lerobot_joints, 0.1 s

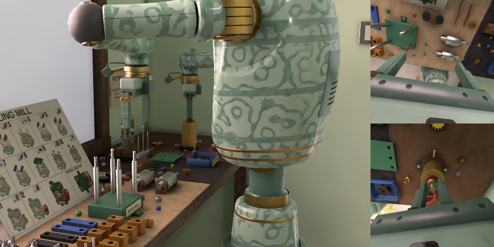R joints 30 63 -30 89 100 -107 -156, 420 -478 139, -1 0 -100, 38 -93 0, 24. L joints 92 35 -102 124 109 -96 120, 346 118 220, 1 1 -100, 2 -100 -1, 110. Torso joints 411. Base. Camera -320 1424 491, 36 -91 -19, -93 -37 1
{"right_j1.pos": 29.5, "right_j2.pos": 62.7, "right_j3.pos": -30.4, "right_j4.pos": 88.6, "right_j5.pos": 99.5, "right_j6.pos": -106.7, "right_j7.pos": -156.0, "right_grip.pos": 22, "left_j1.pos": 91.5, "left_j2.pos": 35.4, "left_j3.pos": -102.3, "left_j4.pos": 124.4, "left_j5.pos": 109.2, "left_j6.pos": -96.3, "left_j7.pos": 120.3, "left_grip.pos": 100, "t1.pos": 411.4, "forward.pos": 0.0, "left.pos": 0.0, "turn_left.pos": 0.0}

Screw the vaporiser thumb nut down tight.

{"right_j1.pos": 29.8, "right_j2.pos": 62.8, "right_j3.pos": -30.8, "right_j4.pos": 88.4, "right_j5.pos": 99.6, "right_j6.pos": -106.5, "right_j7.pos": -150.3, "right_grip.pos": 0, "left_j1.pos": 91.5, "left_j2.pos": 35.3, "left_j3.pos": -102.3, "left_j4.pos": 124.3, "left_j5.pos": 109.3, "left_j6.pos": -96.3, "left_j7.pos": 120.3, "left_grip.pos": 100, "t1.pos": 411.4, "forward.pos": 0.0, "left.pos": 0.1, "turn_left.pos": 0.0}
